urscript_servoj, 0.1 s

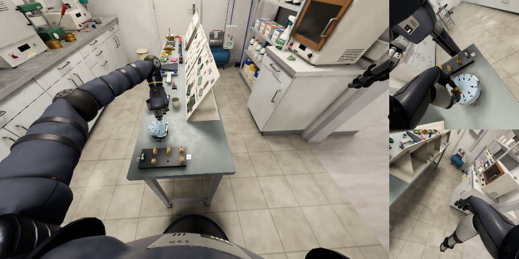R joints 8 104 28 117 -80 83 -147, 417 -375 348, 0 0 -100, 100 0 0, 96, tips 15 -12 123, 21 106 124, 4 106 125, -13 107 122, -28 104 102. L joints 84 28 -85 54 112 -115 -130, 552 222 94, -1 -1 -100, 95 30 -1, 5, tips 15 -33 124, 16 -60 125, 7 -45 63, -10 -42 56, -22 -42 51. Torso joints 701. Base. Head 6 50. Camera 127 8 528, 64 7 -77, 10 -99 0
servoj([0.1317, 1.8132, 0.4892, 2.0488, -1.4006, 1.4410, -2.5577]) # right
rq_move(0) # right
set_thumb([0.015, -0.012, 0.123]) # right
set_index([0.021, 0.106, 0.124]) # right
set_middle([0.004, 0.106, 0.125]) # right
set_ring([-0.013, 0.107, 0.122]) # right
set_little([-0.028, 0.104, 0.102]) # right
servoj([1.4738, 0.4818, -1.4783, 0.9439, 1.9631, -2.0131, -2.2732]) # left
rq_move(241) # left
set_thumb([0.015, -0.033, 0.124]) # left
set_index([0.016, -0.060, 0.125]) # left
set_middle([0.007, -0.045, 0.063]) # left
set_ring([-0.010, -0.042, 0.056]) # left
set_little([-0.022, -0.042, 0.051]) # left
set_torso([0.701])
set_base([0.000, 0.000, 0.0000])
set_head([0.1048, 0.8717])

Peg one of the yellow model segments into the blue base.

servoj([0.1321, 1.8125, 0.4890, 2.0499, -1.4006, 1.4414, -2.5569]) # right
servoj([1.5016, 0.4620, -1.5502, 0.9073, 1.9778, -2.0035, -2.3435]) # left
rq_move(255) # left
set_thumb([0.016, -0.044, 0.120]) # left
set_index([0.017, -0.049, 0.122]) # left
set_ring([-0.011, -0.043, 0.056]) # left
set_little([-0.021, -0.041, 0.052]) # left
set_base([0.000, 0.000, -0.0001])
set_head([0.1023, 0.8694])
